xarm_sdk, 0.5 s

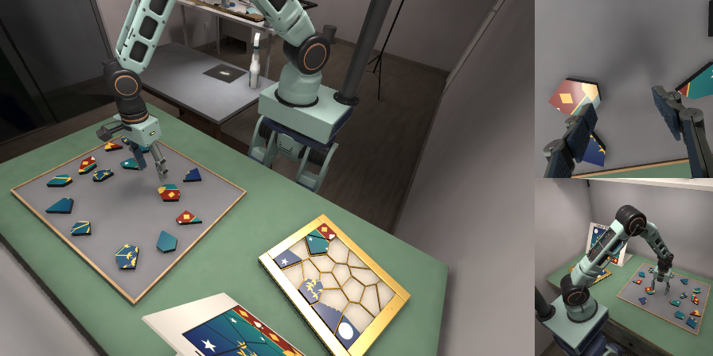R 465 -227 70, -1 0 -100, 10 -99 -1, 75. Base. Camera 754 327 628, -62 -33 -71, -56 82 11
arm.set_servo_cartesian([465.0, -226.7, 70.1, -179.7, 0.5, 5.8])
arm.set_gripper_position(462)
base.move(0.0, 0.0, 0.0)

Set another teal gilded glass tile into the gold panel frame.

arm.set_servo_cartesian([458.1, -329.4, 54.5, -180.2, 0.3, -4.5])
base.move(-0.1, 0.2, 0.0)
